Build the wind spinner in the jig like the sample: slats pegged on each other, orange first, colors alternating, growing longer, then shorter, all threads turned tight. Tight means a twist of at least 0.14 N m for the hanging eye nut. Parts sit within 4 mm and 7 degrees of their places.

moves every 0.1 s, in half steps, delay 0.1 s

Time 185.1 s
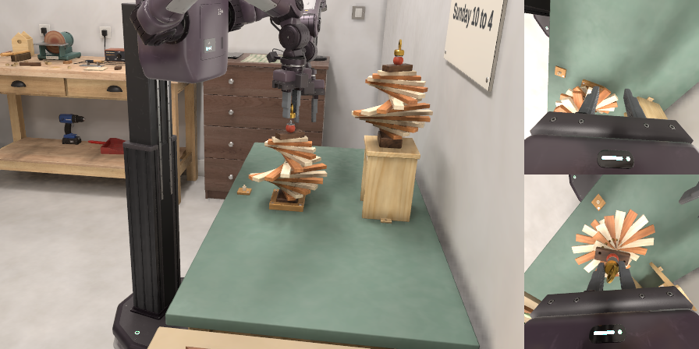C520 R520588617500600499570501571025e467491572 L535604662503599483598500518045e542510743

hold
hold
hold
hold
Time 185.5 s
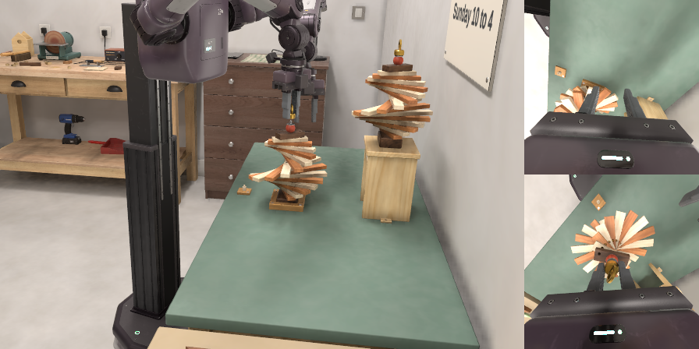C520 R520588617500600500570500571025e467491572 L535603662503599483598500518045e541510743

hold
R498500499 L497498498
hold
hold
L497500501
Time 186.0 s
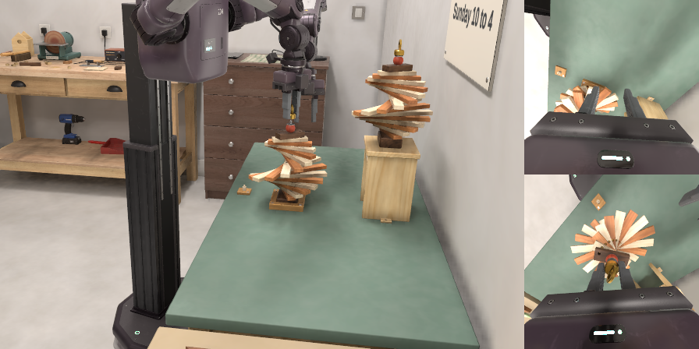C520 R520589617500600500570500571025e467491572 L534603662503599483598500518045e542510742

hold
R497500501
R497504501
R497510501
R497514501
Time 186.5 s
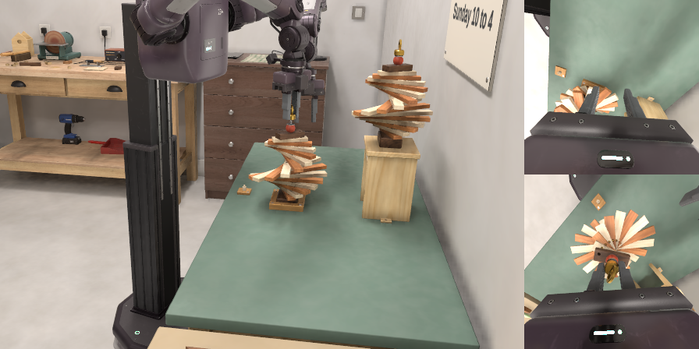C520 R520590617500600500570500571025e468492572 L534603662503599483598500518045e542510742

R498512499
R498506499
hold
hold
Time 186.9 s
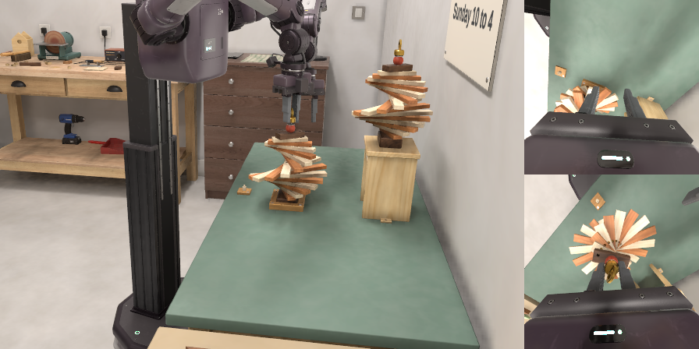C520 R520591617500600500570500571025e468493572 L534603662503599483598500518045e542510742

hold
R497502501500548500500
R497502501500596500500
R496502500500612500500
R497502498500612500500
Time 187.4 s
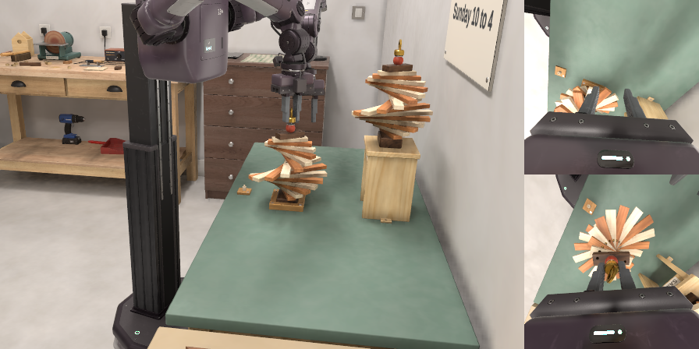C520 R520591617500600500594500533025e469496570 L534604662503599483598500518045e542511742

R497502498500614500500e503516495
R496502500500616500500e501498503
R496502500500614500500
R496502500500612500500e503500502
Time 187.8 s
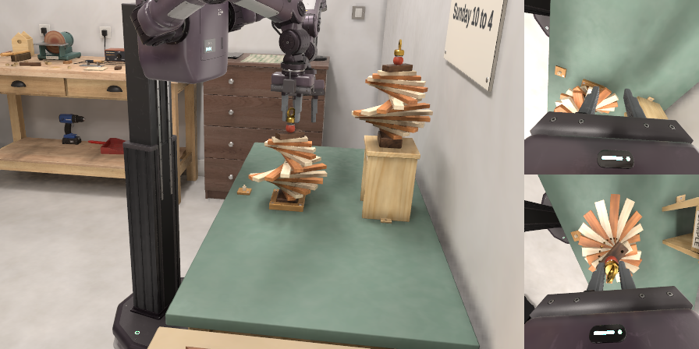C520 R520591617500600500587500450025e469498569 L534603662503599483598500518045e542511742

R497502498500614500500e502496504
R496502500500614500500
R496502500500614500500e503504502
R496502500500614500500e504498505
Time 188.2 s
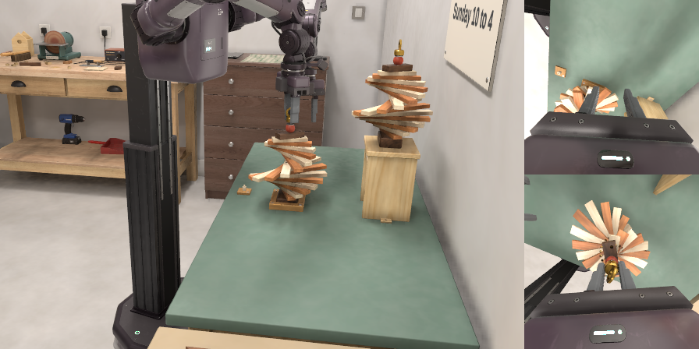C520 R520591617500600500530500405025e469498569 L534604662503599483598500518045e542511742

R496502500500614500500
R496502500500614500500e503502502
R496502500500614500500e504496505
R496502500500614500500e505502503
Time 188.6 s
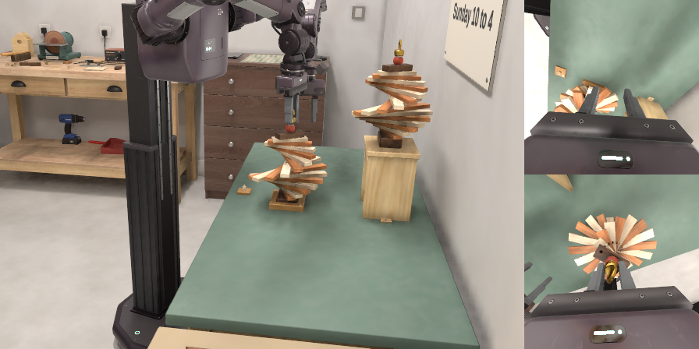C520 R520591617500600500439500421025e469497569 L534603662503599483598500518045e542511742

R496502500500614500500e504500505
R497502501502614501500
R496502502502614501500e504506500
R495502501500614500500e504496505
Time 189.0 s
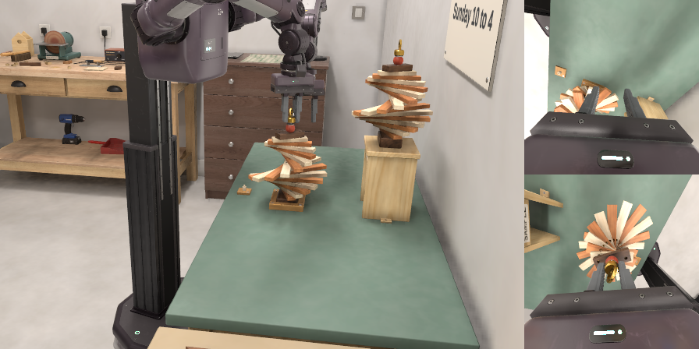C520 R520591617500600500400500495025e469498569 L534604662503599483598500518045e542511742

R496502502500614500500
R497502501500614500500e504500505
R497502501502614501500e503496506
R497502501502614501500
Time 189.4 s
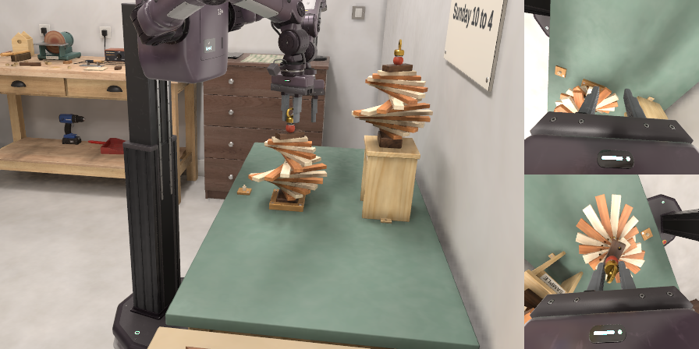C520 R520591617500600500431500572025e468497569 L534604662503599483598500518045e542511742

R497502501500614500500e505502503
R497502501500608500500
R497502501500580500500e504506500
R497502501502548501500
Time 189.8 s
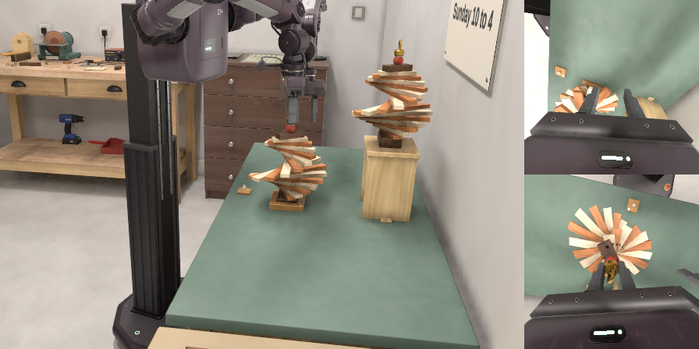C520 R520591617500600500504500600025e469498569 L534603662503599483598500518045e542511742

R497500501500532500500
R497500501500530500500
R497500501500530500500
R497500501500530500500
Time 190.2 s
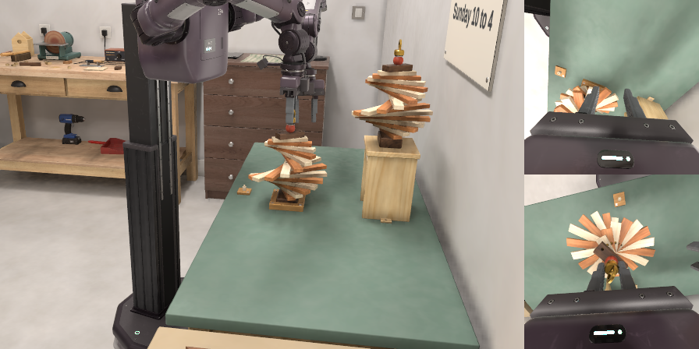C520 R520591617500600500527500596025e469499569 L534604662503599483598500518045e542511742

R499502502500528500500e508546486
R500502500500522500500e511582476
R499502497502512501500
Re503524495
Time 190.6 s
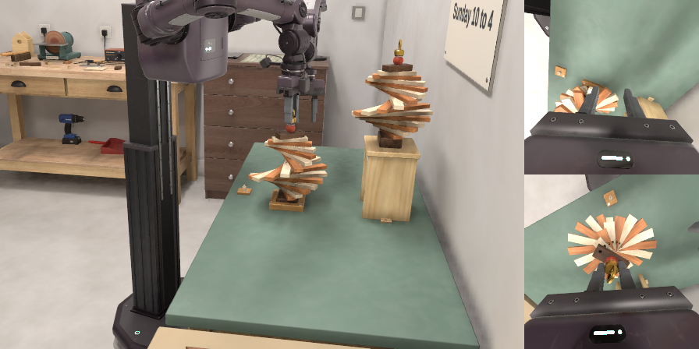C520 R520591617500600500547500588025e470510565 L534603662503599483598500518045e542511742

hold
hold
R498502499500500500500
R497502498500500500512
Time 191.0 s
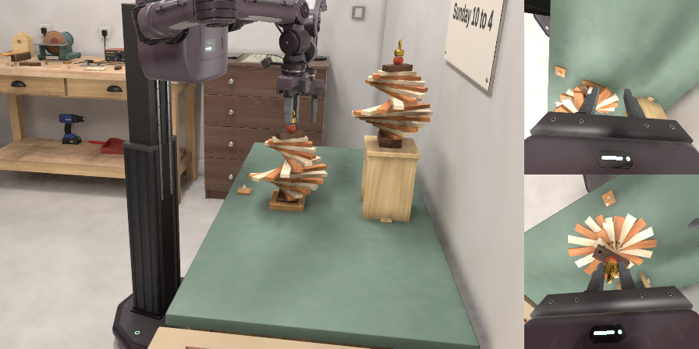C520 R520591617499600500548500588025e470511565 L534603662503599483598500518045e542511742

hold
hold
R498502499
hold
hold
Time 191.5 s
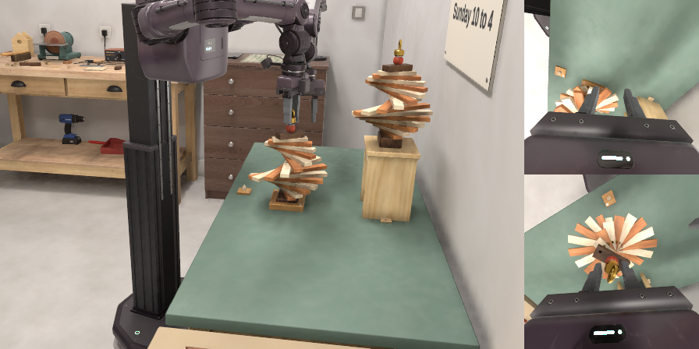C520 R520592617499600500548500588037e470511565 L534604662503599483598500518045e542511742

R496498502500482500500e500482504
R495496504499438497500e496438519
R496496502499402497500e493424524
R497496501500390500500
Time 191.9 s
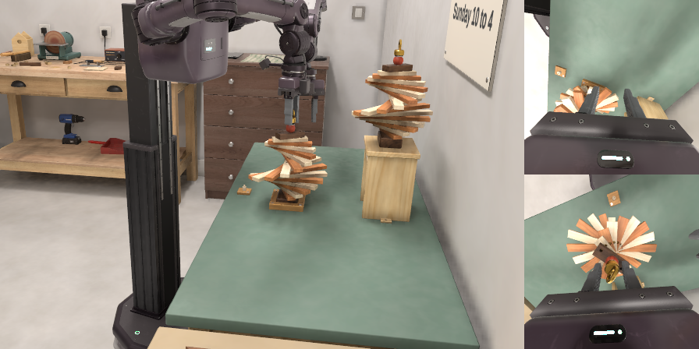C520 R520592617500600500528500596037e470505567 L535603662503599483598500518045e542511742

R497498501500388500500e499476513
R498500499500388500500
R498498499500388500500
R497498501500388500500e502478513
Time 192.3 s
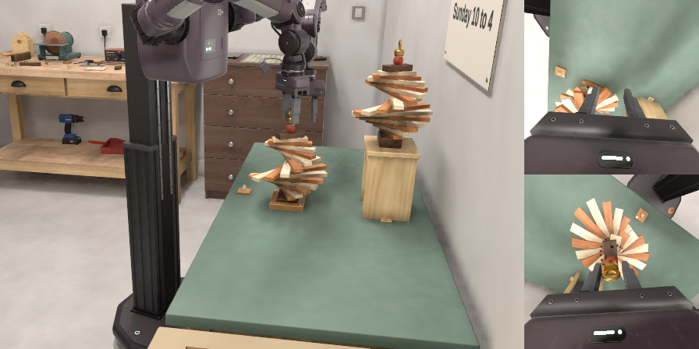C520 R520592617500600500438500578037e468496570 L535604662503599483598500518045e542511742

R496498500500388500500
R497498501500386500500
R497500501500386500500
R497500501500388500500
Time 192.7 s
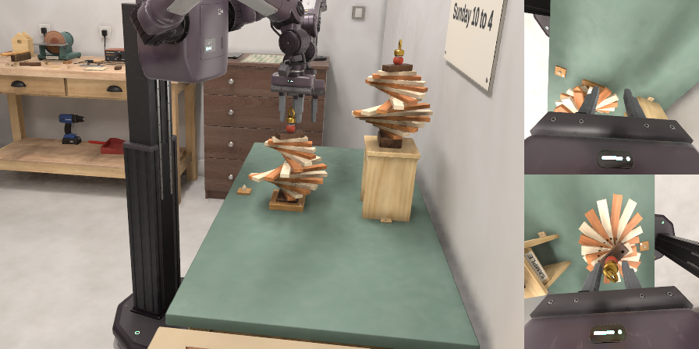C520 R520591617500600500401500514037e468492572 L534603662503599483598500518045e542510742

R499498502501388498500
R497498501501388498500
R497498501500388500500e501476519
R496500500500388500500
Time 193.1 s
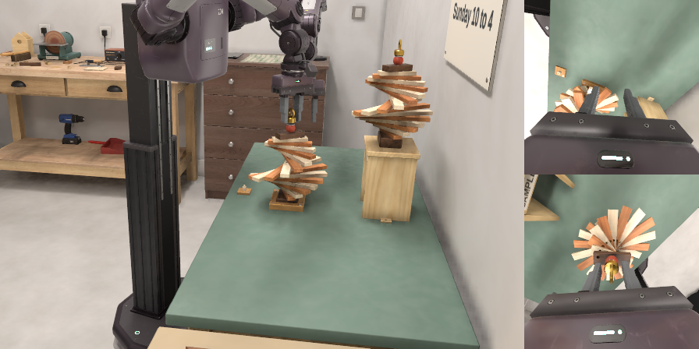C520 R520591617500600500432500427037e468487575 L534604662503599483598500518045e542510742

R497498501500388500500
R497498501500386500500e503490511
R498500499501388498500
R498500499501388498500e502504501
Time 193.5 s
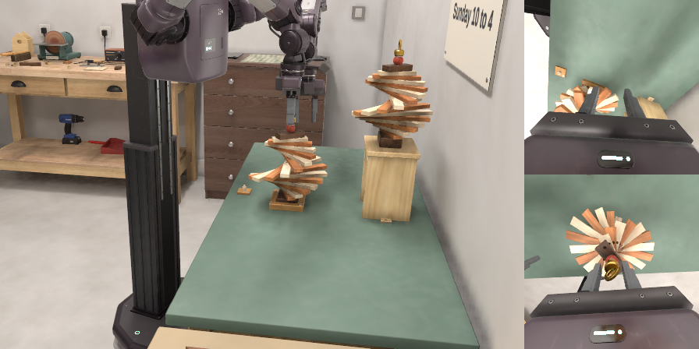C520 R520591617499600500511500401037e467484578 L534603662503599483598500518045e542510742

R497498501500386500500
R497498501500388500500e503498506
R499498502500388500500e504504498
R497500501500388500500e505506496
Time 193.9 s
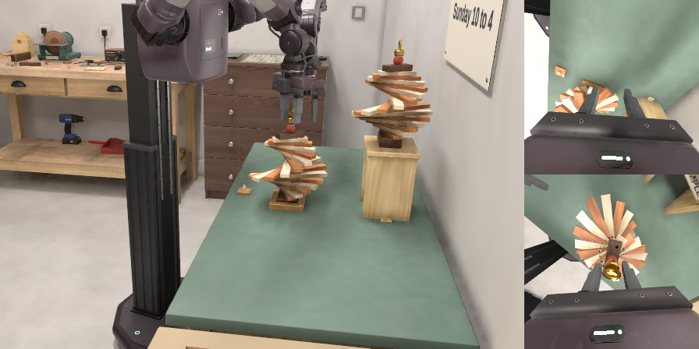C520 R520591617500600500582500443037e467484578 L534603662503599483598500518045e542511742

R498500499500388500500e504506498
R498500499500388500500
R497498501500386500500
R497498501500386500500
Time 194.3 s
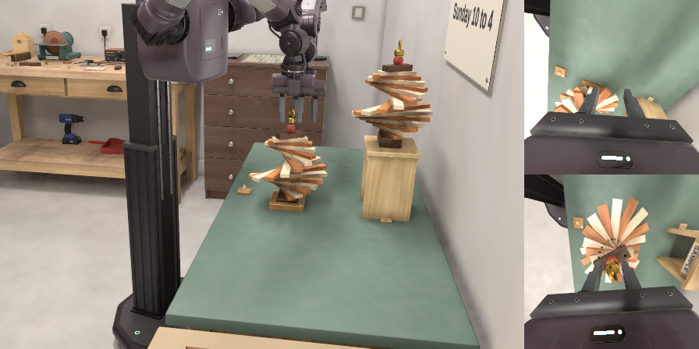C520 R520592617500600500597500525037e467483579 L535604662503599483598500518045e542511742

R497498501500406500483
R497498501500450500500
hold
R497500501500498500500
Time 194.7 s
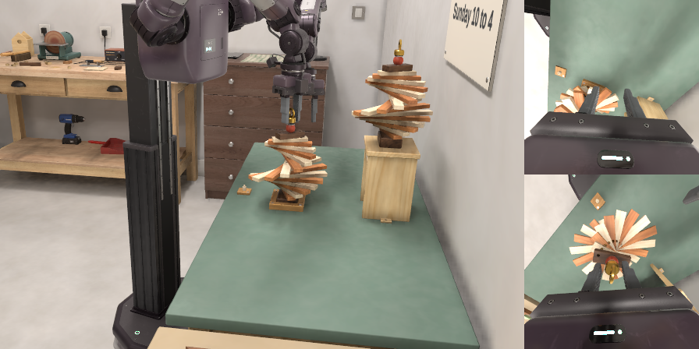C520 R520591617500600499570501572037e467480581 L534603662503599483598500518045e542511742

hold
hold
R496500500500518500500
R496500500501562498493
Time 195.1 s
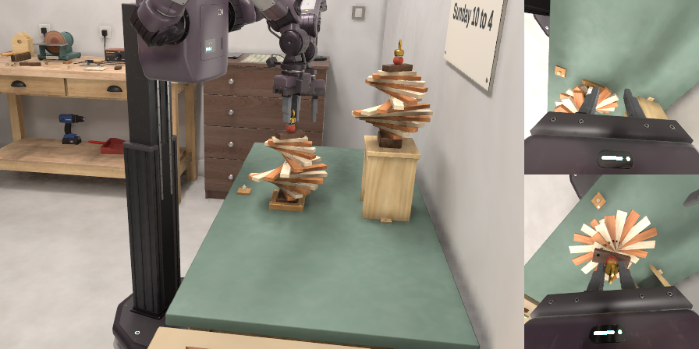C520 R520591617500600499570501571025e467481581 L535604662503599483598500518045e542511742

R498500499501598498504
R498500499500612500500
R498500499500612500500
R496500500500612500500
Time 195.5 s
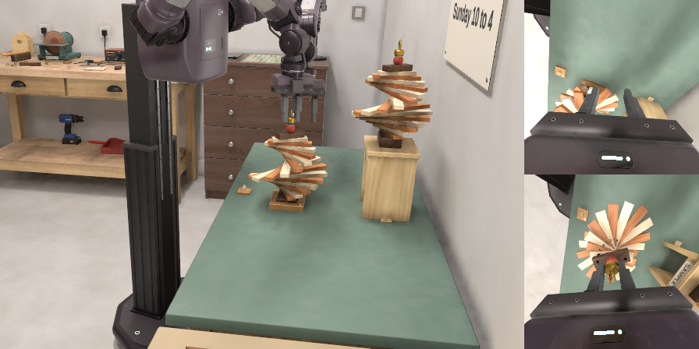C520 R520591617500600500599500517025e467485577 L534603662503599483598500518045e542511742

R496500500500612500500
R496500500500614500500e505522487
R496500500500614500500
R497500501500612500500
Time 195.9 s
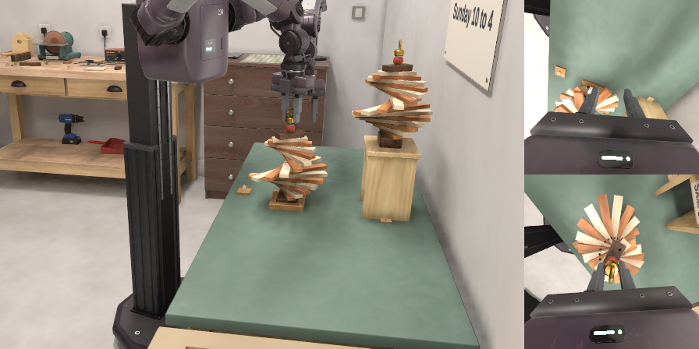C520 R520591617500600500577500437025e468490573 L535603662503599483598500518045e542511742

R497500501500612500500
R497500501500614500500e507520492
R497500501500614500500
R497500501500612500500
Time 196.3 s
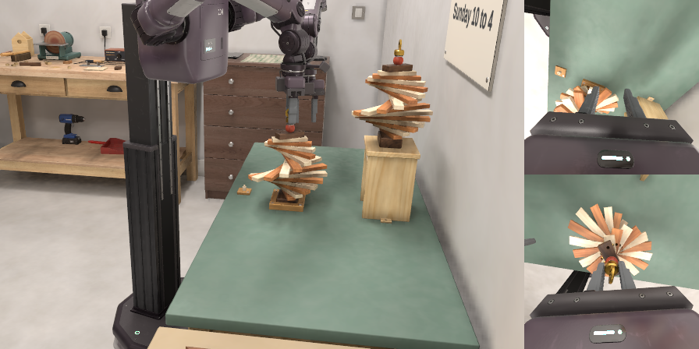C520 R520592617500600500491500400025e468496570 L535603662503599483598500518045e542511742

R497500501500612500500e504518493
R497500501500612500500e504498505
R497500501499612502500
R496500502499614502500e505502503
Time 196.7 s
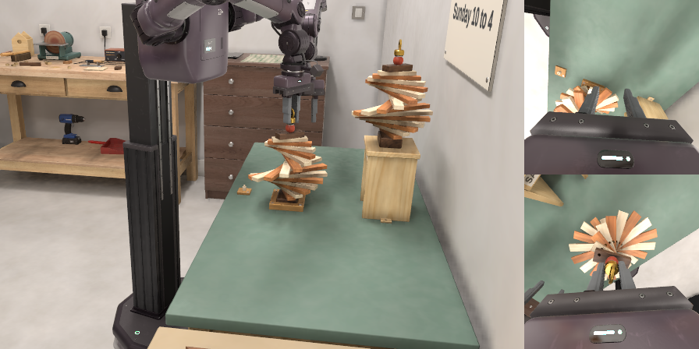C520 R520592617500600500419500441025e469498569 L534603662503599483598500518045e542511742

R497500501500614500500e503494506
R496500500500612500500
R496500502500612500500e503502502
R497500501500612500500e504496505
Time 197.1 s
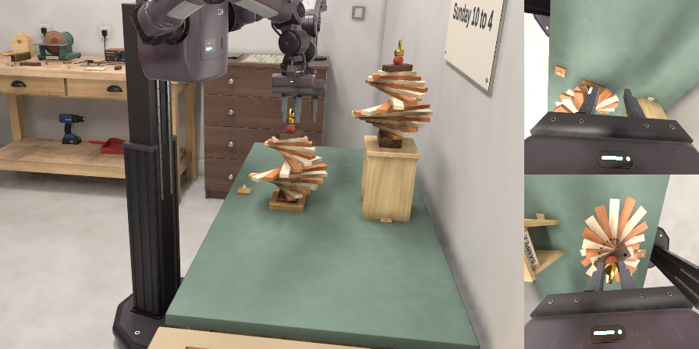C520 R520592617500600500401500513025e469498569 L534603662503599483598500518045e542511742

R497500501502614501500
R497500501502614501500e504500505
R497500501500612500500
R496498502500612500500e504510498
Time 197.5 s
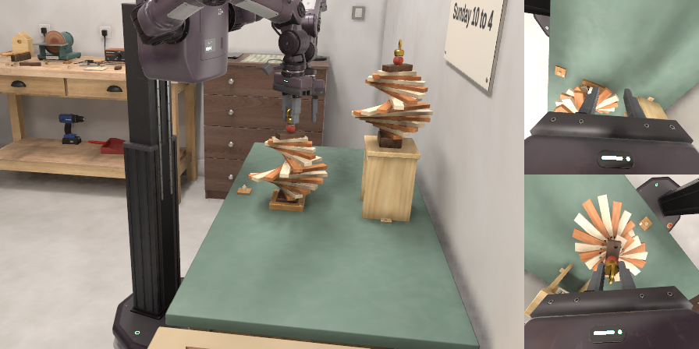C520 R520592617500600500454500589025e469498569 L534604662503599483598500518045e542511742

R497500501500600500500
R497500501500570500500
R497498501500546500500
R497498501500536500500
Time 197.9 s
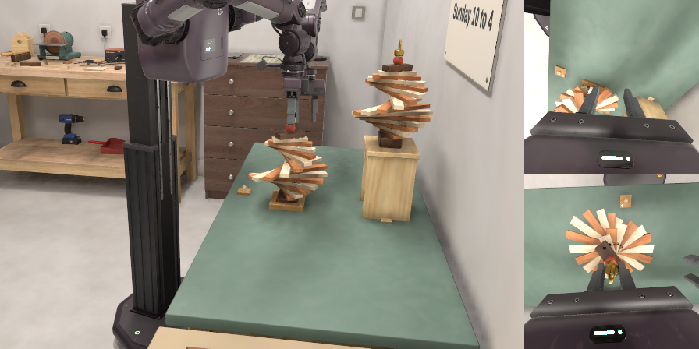C520 R520592617500600500513500599025e469500568 L534603662503599483598500518045e542511742

R497500501500536500500
R497500501500534500500
R498500499500532500500e509560484
R498500499502520501500e508570482
